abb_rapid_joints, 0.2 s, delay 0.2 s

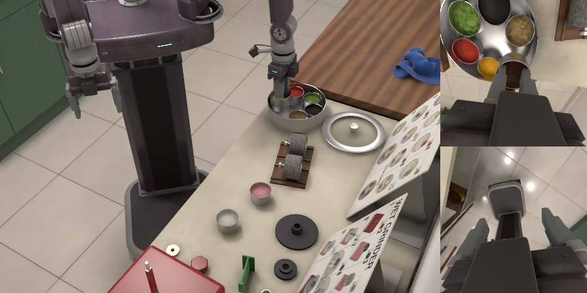R joints -14 21 6 135 0 18 14, 326 -124 257, 0 0 -100, 0 -100 0, 94. L joints 58 6 75 92 1 6 -11, 192 400 112, 1 1 -100, 75 -66 0, 26. Torso joints 849. Camera 1374 62 1070, -72 8 -69, 17 98 -5
T_ROB_R: MoveAbsJ [-13.6,20.7,6.0,135.5,0.0,17.9,13.6], vmax, fine, tool0;
T_ROB_R: g_MoveTo 94.0;
T_ROB_L: MoveAbsJ [58.1,6.4,74.6,92.1,1.1,6.5,-10.8], vmax, fine, tool0;
T_ROB_L: g_MoveTo 26.5;
Set_torso [848.8];

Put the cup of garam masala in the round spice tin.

T_ROB_R: MoveAbsJ [-13.6,20.6,6.0,135.5,0.0,17.9,13.6], vmax, fine, tool0;
T_ROB_L: MoveAbsJ [58.4,8.0,75.4,91.0,-0.6,5.4,-9.4], vmax, fine, tool0;
T_ROB_L: g_MoveTo 28.1;
